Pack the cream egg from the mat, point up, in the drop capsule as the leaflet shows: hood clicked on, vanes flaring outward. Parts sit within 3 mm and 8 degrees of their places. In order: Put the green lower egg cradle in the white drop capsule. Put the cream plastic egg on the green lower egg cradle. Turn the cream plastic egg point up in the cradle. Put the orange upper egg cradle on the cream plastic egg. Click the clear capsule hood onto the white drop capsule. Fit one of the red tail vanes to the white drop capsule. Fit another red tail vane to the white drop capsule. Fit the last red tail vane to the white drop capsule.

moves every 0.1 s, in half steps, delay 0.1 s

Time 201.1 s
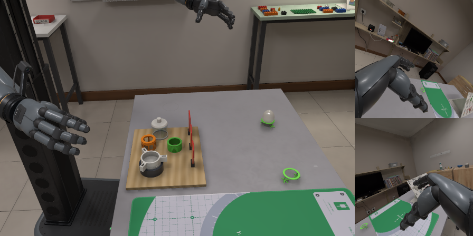C533 R449593376586550510531463412096t517487622i529606624m506607625r482607621e344552454 L531579517506536407400498493096t517513622i529394624m506393625r482393621e421555595

hold
R500504500 L500502500
R500512500e500512500 L500512500e500512500
R500524500e500524500 L500524500e500526500
R500534500e499536499 L500534500e500536500
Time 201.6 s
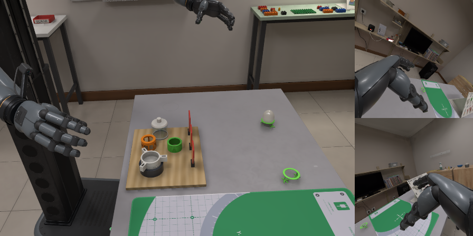C533 R448595376586550510531463412096t517487622i529606624m506607625r482607621e345553454 L531581517506536407400498493096t517513622i529394624m506393625r482393621e421556595

R500544500e501542501 L500544500e500540500
R500554500e506546500 L500554500e501542499
R500548500e503544500 L500548500e501542499
R500542500e500542500 L500542500e500542500
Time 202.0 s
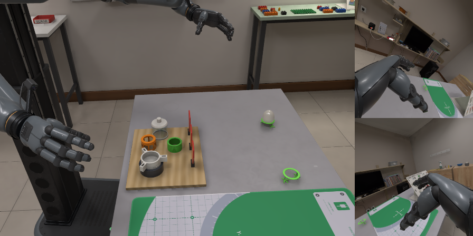C533 R449605376586550510531463412096t517487622i529606624m506607625r482607621e345561454 L531591517506536407400498493096t517513622i529394624m506393625r482393621e421564595

R500540500e500542500 L500540500e500542500
R500542500e500542500 L500542500e500542500
R500540500e500542500 L500542500e500542500
R500542500e500542500 L500544500e500542500
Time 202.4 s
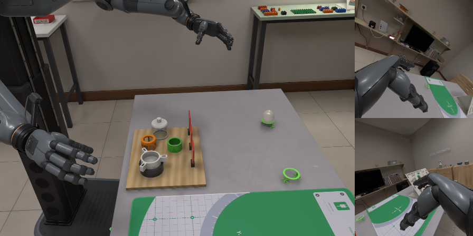C533 R449614376586550510531463412096t517487622i529606624m506607625r482607621e345571454 L531600517506536407400498493096t517513622i529394624m506393625r482393621e421573595

R500540500e499540499 L500540500e500542500
R500540500e499540499 L500538500e500540500
R499540499e500542500 L500540500e500542500
R499542499e500542500 L500542500e500542500
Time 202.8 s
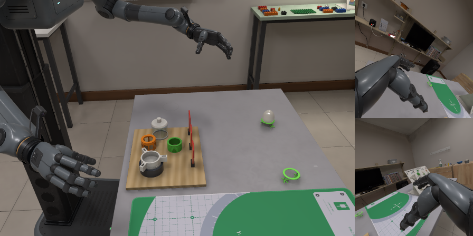C533 R449623376586550510531463412096t517487622i529606624m506607625r482607621e345579454 L531609517506536407400498493096t517513622i529394624m506393625r482393621e421582595

R500540500e499540501 L500540500e500542500
R501540501e500540500 L500540500e500540500
R500540500e500540500 L500538500e500540500
R500538500e500540500 L500538500e500540500
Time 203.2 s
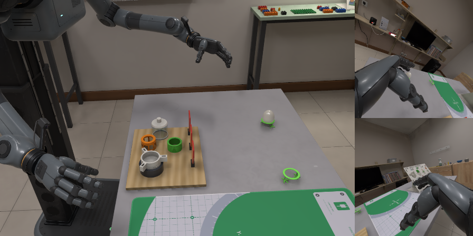C533 R449632376586550510531463412096t517487622i529606624m506607625r482607621e345588454 L531618517506536407400498493096t517513622i529394624m506393625r482393621e421591595

R500532500e497538500 L500534500e499540501
R500522500e494532500 L500524500e499536501
R500512500e496516498
hold
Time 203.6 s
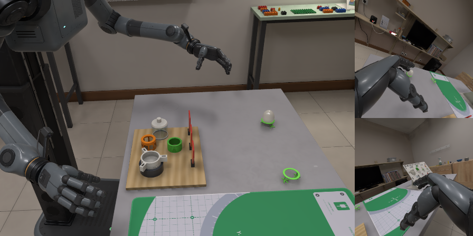C533 R449638376586550510531463412096t517487622i529606624m506607625r482607621e345596454 L531624517506536407400498493096t517513622i529394624m506393625r482393621e421599595

hold
hold
L500502500
hold
B500500493
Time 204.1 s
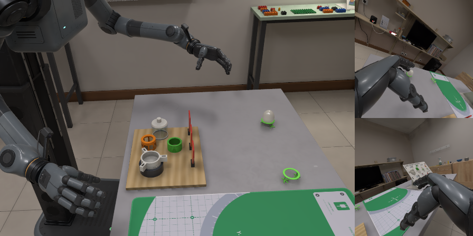C533 R449638376586550510531463412096t517487622i529606624m506607625r482607621e344597454 L531624517506536407400498493096t517513622i529394624m506393625r482393621e421600595

B500500480
R497500500 L500500497 B500500461
R496502498 B500500446
R497502497 B500500436
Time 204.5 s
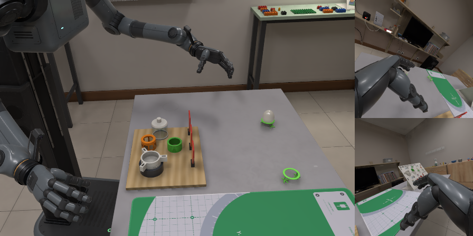C533 R442638373587550505526463411096t517487622i529606624m506607625r482607621e342597456 L532624509501536407400498498096t517513622i529394623m506393625r482393621e426600592

L500500497 B500500431
B500500431
R499500501 B500500435
B500500444
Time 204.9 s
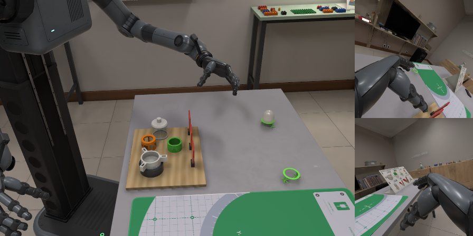C533 R412638362586550486506463407096t517487622i529606623m506607625r482607621e334597464 L531624475480536409402498520096t517513622i529394624m506393625r482393621e444600582

B500500456
B500500473
R503500500 L500500503
L501500504
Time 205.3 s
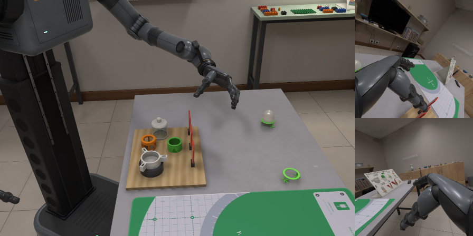C533 R396638359583550476495463407096t517487622i529606623m506607625r482607621e330596471 L527624458470536412405498532096t517513622i529394623m506393625r482393621e455600572

L501500504
R501500501
hold
hold
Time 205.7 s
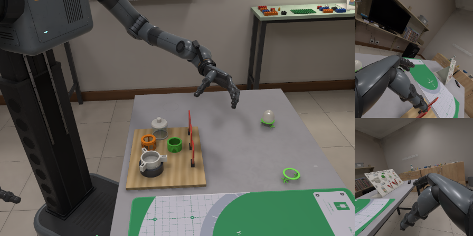C533 R398638360584550476496463407096t517487622i529606624m506607625r482607621e331597471 L527624459470536412405498531096t517513622i529394623m506393625r482393621e455600573

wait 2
Lr501511502
Lr504542495
Lr505563468
Lr504553450
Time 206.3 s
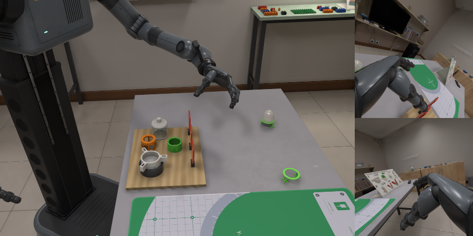C533 R398638360584550476496463407096t517487622i529606623m506607625r482607621e331597471 L527624459470536412405498531096t517513622i529394623m506393625r483408623e455600573

Lr501526456
hold
Lr500501493
Lr500500495
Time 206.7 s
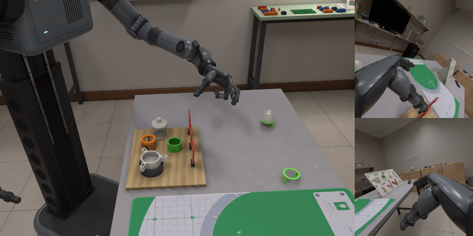C533 R398638360584550476496463407096t517487622i529606623m506607625r482607621e331597471 L527624459470536412405498531096t517513622i529394623m506393625r487461572e455600573

Rm500498500 Lr500499496
Rm500481499r501490501
Rm500456486r504458495
Ri500499500m500444464r505437468
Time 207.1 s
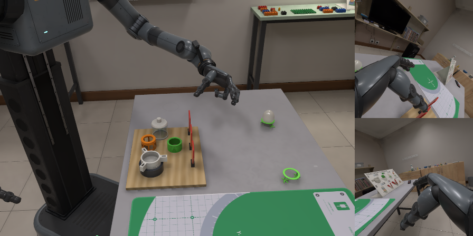C533 R398638360584550476496463407096t517487622i529606623m506602625r482605621e331597471 L527624459470536412405498531096t517513622i529394624m506393625r487460567e455600573

Rm500457457r504447448
Rm500480468r501475453
hold
Rm500498494
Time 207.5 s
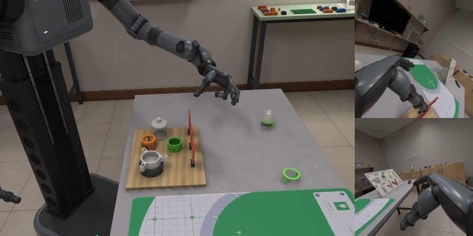C533 R398638360584550476496463407071t517487622i529605624m506545583r487540575e331597471 L527624459470536412405498531096t517513622i529394623m506393625r487460567e455600573

Ri500499501m500500495r500500497
R508500503501500501500t500506502i499489502 L504500502501502499500t500494502i499506501m500506500
R524502508504502502500t500511502i498483502e497498500 L511502503505502493500t500489502i499511501m500512500
R547504516508502503500t500512501i499486500e497498500 L521506508510506488500t500488502i499511501m500512500
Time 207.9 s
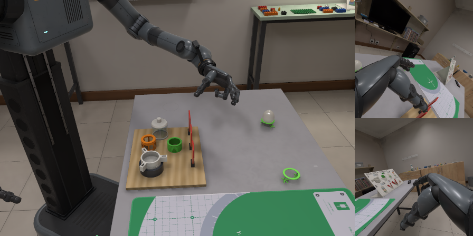C533 R398638360583550477496463407069t517488622i529602625m506544575r487540567e331597471 L528624459470537412405498532096t517512622i529396624m506394625r487460567e455600573

R570506525514504506500t500512500i499492499 L528510512513508482500t500488500i499512500m500512500
R585506533517504509500t500509500 L535512514515512478500t500490500i500505500m500511500
R597506541519504512500i500493500 L542514516519514474500i500504500m500505500
R602504545519502515500i500500501e515514489 L542512516521514473500t500496500i500504500m500504500
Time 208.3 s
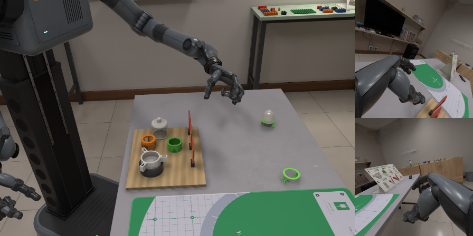C533 R412639365581555479495472404046t517503624i527587625m506544575r487540567e333597472 L533626462470548418408507537070t517497624i527410625m506410625r487460567e461596573

R603502547519502518500t500501500i500501500e497516465 L540514517521514473500t500496500i500503500r500500499
R599500548516500520500e480520428 L539514516521514473500t500486499i499507500m500507499r500500497
R593500550515498525500e474522396 L539514516522514471500t500499500i500501500m500502500r500500499
R580504551513492529500e487522389 L539514516522514471500t500490499i500506500m500505499r500500498
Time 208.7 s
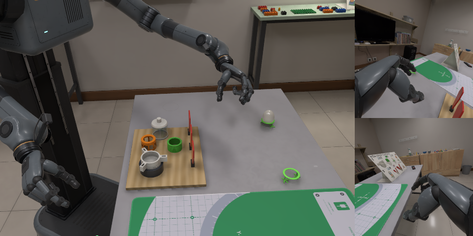C533 R433640376572568486496484401043t517506624i527586625m506544575r487540567e333601465 L542630466474566429415519549059t517490624i527414625m506415624r487460566e468591571

R567506549510484532500e509524407 L540514517521514473500t500507500i500498500m500497501r500500501
R559508546510478532500e526524427 L539514519521514473500
R556506546507476529500e534522439 L536514518521516473500r500500502
R555500545502470520500 L535512517521516473500m500499500
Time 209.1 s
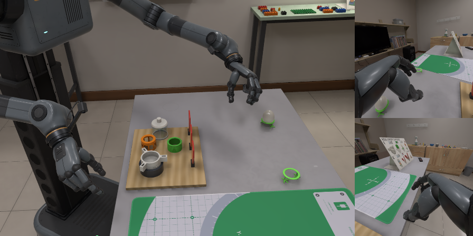C533 R448642387557582498508492401043t517506624i527587625m506544575r487540567e335606446 L551633470482580443425526561057t517489624i527415625m506415625r487460566e474588568

R556494543498466510500 L533512515521514473500
R558488542497462503500 L535512517524514473500
R558486542494460500500 L533512518524516473500
R555486542492462500500 L533512518522516474500
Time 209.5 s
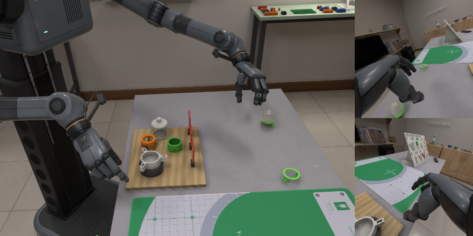C533 R459641397547588510532493406043t517506624i527587625m506544575r487540567e341609436 L559636474494591459439529574061t517492624i527414625m506414625r487460567e478585565

R551488543492462500500e520502448 L532512517522516474500
R548488543490462498500e521498446 L531510515522516474500
R546488541490462498500 L529508517522516474500
R544488541489462500500 L528508518522516474500
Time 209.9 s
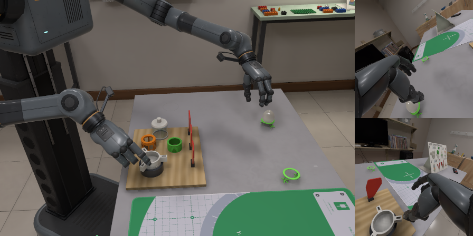C533 R471639407543589516557487419043t517506624i527587625m506544575r487540567e345610425 L566639478508596474454526585061t517492624i527414625m506414625r487460567e481583562

R541490541489464500500 L528508518522514474500
R538490541489464500500 L528510518522514474500
R535490541487464498500 L526508517524516475500
R531492539487464498500 L522506515524516475500
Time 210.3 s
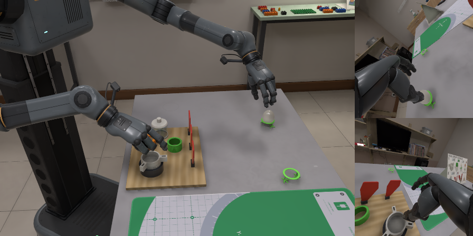C533 R479637416538590520577480439043t517506624i527587625m506544575r487540567e352609415 L573641483525596489469519593061t517492624i527414625m506414625r487460567e484581560

R530492538486464499500 L522504515522514477500
R527492538486464499500 L521506516519512480500
R525494539485464498500 L518510513516510485500
R524496538485466498500 L515516511510506491500
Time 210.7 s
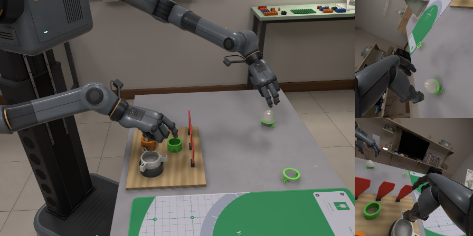C533 R485635424534592519590475465043t517506624i527587625m506544575r487540567e359606405 L578642487540592501482507598061t517492624i527414625m506414625r487460567e485579558

R521496535485466498500 L512518508
R518496535485464498500e539472453 L507514505
R517496533485464498500 L504506502
R516498532483466496500
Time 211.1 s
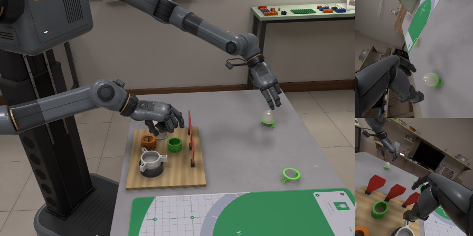C533 R490635432530594516595470492043t517506624i527587625m506544575r487540567e367602397 L581645489544590504485503599061t517492624i527414625m506414625r487460567e486580556

R513500532483466496500
R509500530483466496500
R509500527483466496500
R507504526482466498500
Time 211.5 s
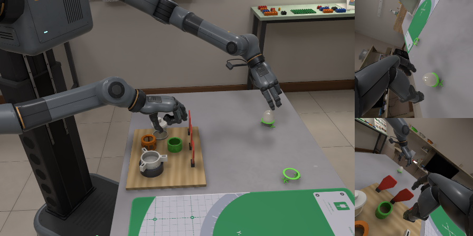C533 R493635439529595511593469521043t517506624i527587625m506544575r487540567e375596390 L581646489544590504484503599061t517492624i527414625m506414625r487460567e486580555

R506504524482466498500
R505506526483466496500
R502506523482466498500
R501506521482466498500
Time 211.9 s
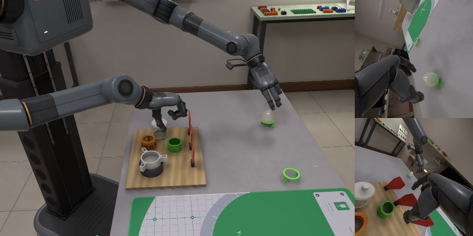C533 R494636444529595505584472547043t517506624i527587625m506544575r487540567e383589384 L581646489544590504484503599061t517492624i527414625m506414625r487460567e486580555

R499508520483466496500
R496510517483466496500
R495510513482468498500
R494510511482468498500
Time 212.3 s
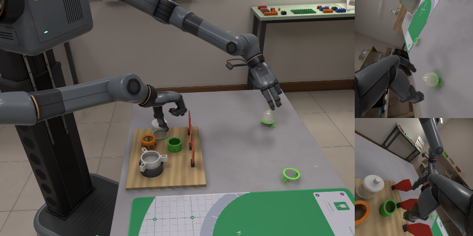C533 R494638447531595500570477568043t517506624i527587625m506544575r487540567e391581380 L581646489544590504484503599061t517492624i527414625m506414625r487460567e486580555

R493512510483466496500
R493514510483466496500
R494516508483468496500
R498516510485474498500
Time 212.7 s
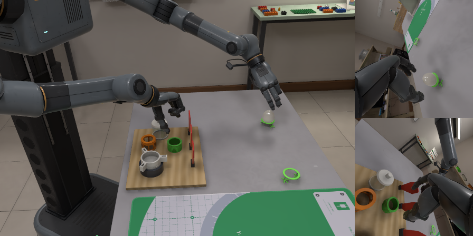C533 R492641450534594495548487587043t517506624i527587625m506544575r487540567e399572377 L581646489544590504484503599061t517492624i527414625m506414625r487460567e486580555

R505516514489480500500
R509518516494488500500
R514516515
R511512512
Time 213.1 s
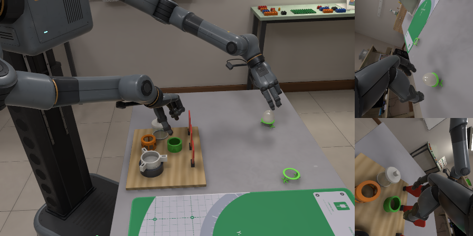C533 R493644452537593492534495594043t517506624i527587625m506544575r487540567e407568378 L581646489544590504484503599061t517492624i527414625m506414625r487460567e486580555

hold
hold
hold
hold
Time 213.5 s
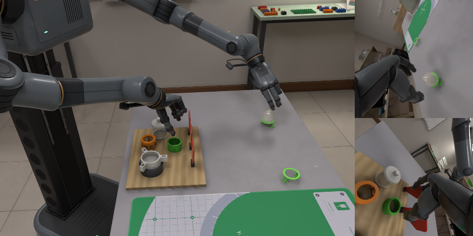C533 R495646454537593492533495594043t517506624i527587625m506544575r487540567e408569380 L581646489544590504484503599061t517492624i527414625m506414625r487460567e486580555

R497508494
R493520487
R491534481
R489544480i500496500
R493548487t500502500
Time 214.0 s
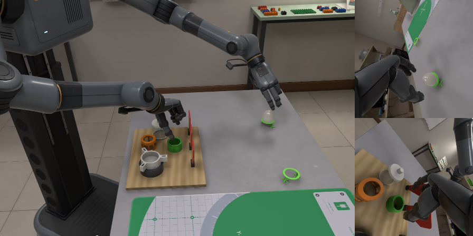C533 R494650451537593492533495594043t517506624i527587625m506544575r487540567e407570380 L581646489544590504484503599061t517492624i527414625m506414625r487460567e486580555

R497544497t500505500i500494500
R500532500t500509500i500495500
R499522501t500509500i500495500
R500510500t500497500i500499500
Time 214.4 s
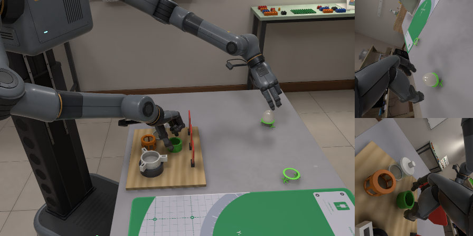C533 R493659450537593492533495594036t517510624i527581625m506544575r487540567e406574382 L581646489544590504484503599061t517492624i527414625m506414625r487460567e486580555

Rt500500499i500494500m500500499r500500499
Rt500502499i499492499m500500497r500500497
hold
Rt500507500i499493499m500500497r500500497
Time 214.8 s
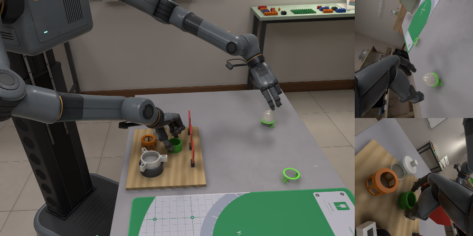C533 R493660450537593492533495594031t517512623i526576625m506544574r487540565e406575382 L581646489544590504484503599061t517492624i527414625m506414625r487460567e486580555

Rm500500497r500500497
R499496499m500500497r500500497
R499484499m500500497r500500497
R499468499m500500497
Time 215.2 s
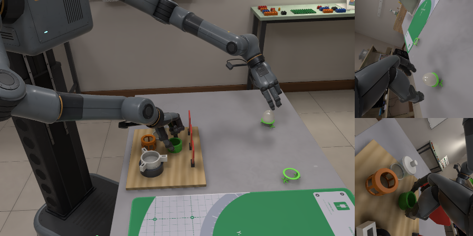C533 R493660449537593492533495594030t516513624i526574624m506544569r487540561e406575382 L581646489544590504484503599061t517492624i527414625m506414625r487460567e486580555

R492450488500498500500
R483436475500496500500t501505500m500500498r500501499
R467440452500492500500i499495500
R452452433501488501500r500502499
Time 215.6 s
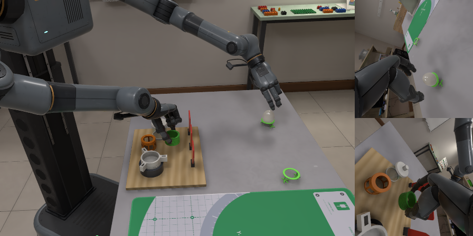C533 R490648446537592493531495595030t516513624i526574624m506544566r487541559e404567377 L581646489544590504484503599061t517492624i527414625m506414625r487460567e486580555

R452470433501488501500t501505500r500501500
R458486443500488500500t501503500i500496500m500500501r500500501
R462496450499488501500i500497500m500500502r500499502
R467498449499492501500t501502500i500498500m500500503r500499503e564374531
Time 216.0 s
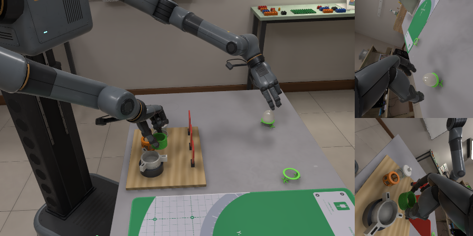C533 R480643433538592497523494597030t517513624i526575625m506544566r487542559e401546371 L581646488544590504484503599061t517492624i527414625m506414625r487460567e486580555

R472502449499494501500m500500503e547406530
R479512468t500501500m500500503r500500502e530460521
R489518485m500500503r500500502e517498509
R496512496i500499500r500500502e508508503
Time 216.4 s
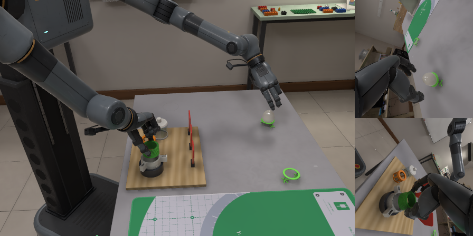C533 R475644424538593498519494598031t517512624i526575625m506544570r487541562e410527376 L581646489544590504484503599061t517492624i527414625m506414625r487460567e486580555

Rm500500502e499504499
Rr500500501
R500500500i500499499r500500501
Rt500501500m500500501
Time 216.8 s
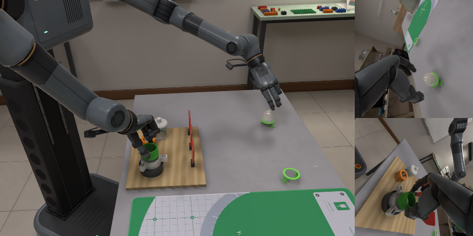C533 R475645424537593498519495598031t517512624i526575626m506544572r487541564e411528376 L581646489544590504484503599061t517492624i527414625m506414625r487460567e486580555

hold
Rt501503500i500497500
Rt501507499i500494499m500500498r500500498
Ri499493499m500500497r500500497
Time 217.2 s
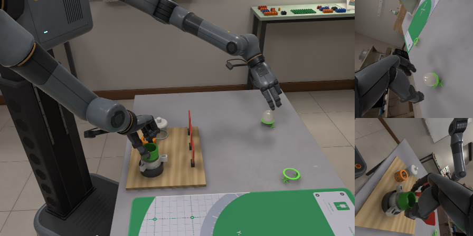C533 R475645424537593498519495598031t517512624i526575625m506544573r487541565e411528376 L581646489544590504484503599061t517492624i527414625m506414625r487460567e486579555

R499502501501498499500t500507499i499493499m500500497
R497506503500498497500t500506500m500500497r500500497
R499510501500500497500t500505500i499495500m500500497r500501498
R497512500t501504500i500496500
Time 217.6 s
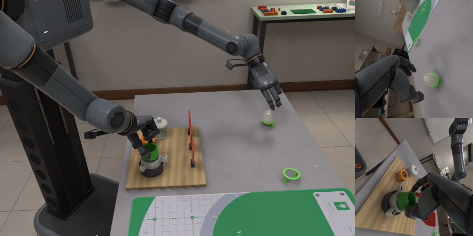C533 R475646424539592498518494598030t517513623i526574625m506544569r487541561e411529376 L581646489544590504484503599061t517492624i527414625m506414625r487460567e486579555

R500512500t501503500i500497500m500500499r500500501
R499514501t501502500m500500502
R499518501i500497499r500499502
R500518500i500498499m500500503r500500502
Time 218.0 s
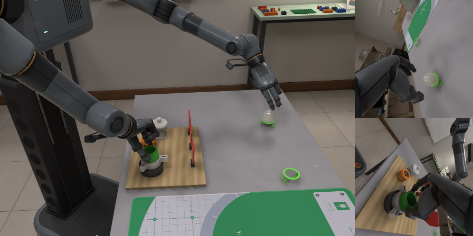C533 R474649424539592499518494598030t517513624i526575625m506544569r487541561e410532375 L581646489544590504484503599061t517492624i527414625m506414625r487460567e486579555

R501516499r500500502
R501510499t501502500i500498500m500500502r500500502
R500506500t501505500i500494500m500500501r500500501
Rt500507499i499492499m500500498r500500498
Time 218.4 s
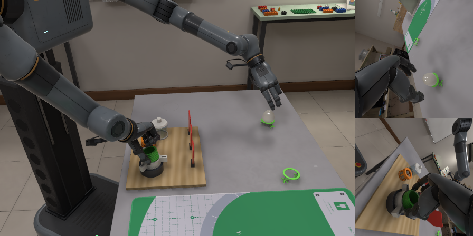C533 R475652424539592499518494598031t517513624i526575625m506544571r487541564e411535375 L581646489544590504484503599061t517492624i527414625m506414625r487460567e486579555

Rm500500497
Rt501505500i500494499m500500497r500500497
Rt502504500i500496499
R499498499t502503500
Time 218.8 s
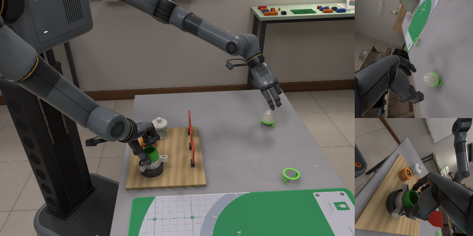C533 R475652425539592499518494598030t516513623i526574625m506544569r487541561e411535375 L581646489544590504484503599061t517492624i527414625m506414625r487460567e486579555

R499488499t501503500i500497500m500500501r500500501
R500478500m500500502r500500502
R500468500t500506500i499495500m500500501r500500501
R500464500t500505500
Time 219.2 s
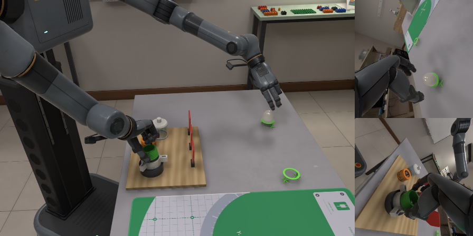C533 R475649424539592499518494598030t517513624i526575625m506544570r487541562e410533375 L581646489544590504484503599061t517492624i527414625m506414625r487460567e486580555

R499472501t500504500
R500482500t501503500i500496499
R501498501t501503500i500497499m500500501r500500501
R500510500t501502500
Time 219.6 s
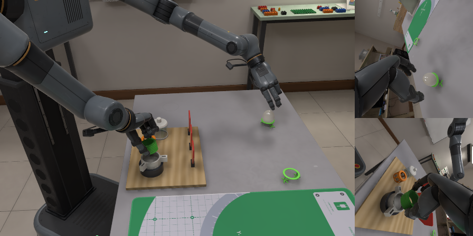C533 R475643424539592498518494598030t517513624i526574625m506544570r487541562e409528375 L581646489544590504484503599061t517492624i527414625m506414625r487460567e486579555

Ri500498500m500500502r500500502
R500502500t500504500i499496500
Rt500507499i499494499m500500499r500500499
Rm500500498r500500498
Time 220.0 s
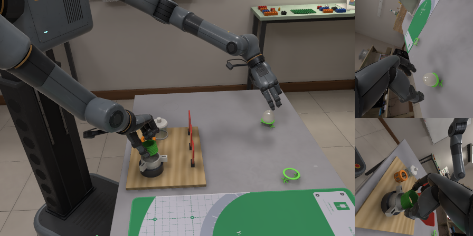C533 R475645424539592499518494598030t517512624i526575625m506544571r487541564e409529375 L581646489544590504484503599061t517492624i527414625m506414625r487460567e486579555

Rt501505499i500495499
Rt501504500i500497500
Rt501503500
Ri500498500m500500501r500500501
